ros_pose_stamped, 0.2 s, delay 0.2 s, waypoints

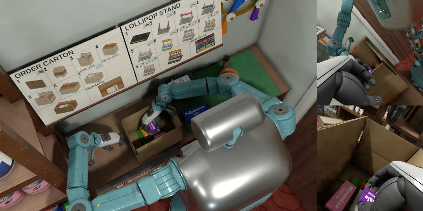R 378 139 88, -24 -3 -97, 7 100 -4, 27, tips 15 26 124, 21 68 125, 4 69 125. L 335 337 212, 0 -7 -100, -3 100 -7, 24, tips 15 -27 124, 21 -66 125, 4 -66 125. Base. Camera -220 329 1648, 40 -16 -90, -46 -89 -5
right_pose: {position: {x: 0.3776, y: 0.1387, z: 0.0880}, orientation: {x: -0.037, y: -0.992, z: 0.017, w: 0.118}}
right_gripper: {position: 0.0275}
right_thumb: {thumb_x: 0.0150, thumb_y: 0.0262, thumb_z: 0.1239}
right_index: {index_x: 0.0211, index_y: 0.0681, index_z: 0.1251}
right_middle: {middle_x: 0.0041, middle_y: 0.0691, middle_z: 0.1254}
left_pose: {position: {x: 0.3352, y: 0.3373, z: 0.2118}, orientation: {x: 0.014, y: -0.999, z: 0.034, w: 0.001}}
left_gripper: {position: 0.0240}
left_thumb: {thumb_x: 0.0149, thumb_y: -0.0272, thumb_z: 0.1244}
left_index: {index_x: 0.0208, index_y: -0.0660, index_z: 0.1250}
left_middle: {middle_x: 0.0042, middle_y: -0.0664, middle_z: 0.1251}
base: {forward: 0.0000, left: 0.0000, turn_left: 0.000}

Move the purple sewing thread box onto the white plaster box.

right_pose: {position: {x: 0.3777, y: 0.1432, z: 0.0780}, orientation: {x: -0.034, y: -0.992, z: -0.004, w: 0.119}}
right_gripper: {position: 0.0131}
right_thumb: {thumb_x: 0.0150, thumb_y: 0.0282, thumb_z: 0.1239}
right_index: {index_x: 0.0211, index_y: 0.0671, index_z: 0.1251}
right_middle: {middle_x: 0.0041, middle_y: 0.0681, middle_z: 0.1254}
left_pose: {position: {x: 0.3359, y: 0.3376, z: 0.2106}, orientation: {x: 0.015, y: -0.999, z: 0.035, w: 0.004}}
left_thumb: {thumb_x: 0.0148, thumb_y: -0.0275, thumb_z: 0.1245}
left_index: {index_x: 0.0208, index_y: -0.0662, index_z: 0.1251}
left_middle: {middle_x: 0.0042, middle_y: -0.0666, middle_z: 0.1252}
base: {forward: -0.0004, left: 0.0003, turn_left: 0.000}
